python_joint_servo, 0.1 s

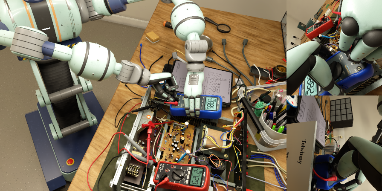R joints 114 -20 -126 66 -164 6 -115, 580 337 138, 70 30 -64, -23 95 20, 0, tips 14 37 124, 16 54 125, 6 44 66, -10 40 58. L joints -50 125 40 86 120 -37 -35, 639 383 128, 19 19 -96, -72 70 -1, 82, tips 14 4 125, 21 -93 125, 4 -94 125, -13 -94 121. Torso joints 259. Camera 1066 -112 879, -55 35 -75, 49 87 5
right.servo_j([1.991, -0.353, -2.193, 1.152, -2.867, 0.110, -2.000])
right.gripper.move(0.000)
right.move_thumb(0.014, 0.037, 0.124)
right.move_index(0.016, 0.054, 0.125)
right.move_middle(0.006, 0.044, 0.066)
right.move_ring(-0.010, 0.040, 0.058)
left.servo_j([-0.880, 2.178, 0.705, 1.495, 2.092, -0.645, -0.614])
left.gripper.move(0.082)
left.move_thumb(0.014, 0.004, 0.125)
left.move_index(0.021, -0.093, 0.125)
left.move_middle(0.004, -0.094, 0.125)
left.move_ring(-0.013, -0.094, 0.121)
torso.move(0.259)

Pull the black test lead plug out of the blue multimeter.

right.servo_j([1.996, -0.335, -2.162, 1.169, -2.698, 0.120, -2.187])
right.move_thumb(0.018, 0.066, 0.111)
right.move_index(0.022, 0.028, 0.111)
right.move_middle(0.006, 0.044, 0.064)
right.move_ring(-0.010, 0.041, 0.057)
left.servo_j([-0.881, 2.180, 0.703, 1.496, 2.089, -0.643, -0.612])
left.gripper.move(0.067)
left.move_thumb(0.014, -0.025, 0.127)
left.move_index(0.020, -0.073, 0.125)
left.move_middle(0.004, -0.083, 0.124)
left.move_ring(-0.012, -0.087, 0.122)
